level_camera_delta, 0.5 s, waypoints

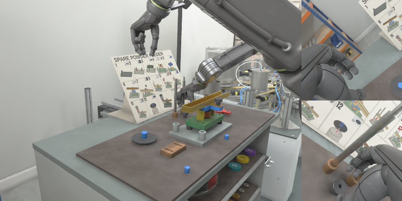R 149 336 1029, -4 100 4, -63 -6 78, 38, tips 13 14 105, 20 65 105, 5 64 105, -9 34 55, -18 33 50. L -11 76 746, 0 100 0, 75 0 -66, 25, tips 13 -21 105, 20 -58 105, 5 -58 105, -8 -34 56, -18 -33 50. Base. Camera 397, 0 29 96, 100 0 0

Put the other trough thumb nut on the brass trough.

R499525500500500500501t500500500l500500500 L500500500500500500501t500501500i501500501m500500500r500500500l500500500 B500500500
